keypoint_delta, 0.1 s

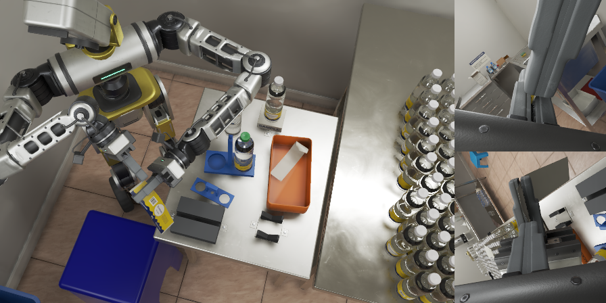R -213 1012 412, 57 64 -51, -48 77 42, 0. L -222 1034 363, -67 0 -74, -48 77 43, 2. Base. Camera 1393, 0 90 43, 100 0 0

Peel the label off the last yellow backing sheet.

R500500500 L500500500503497498498504502
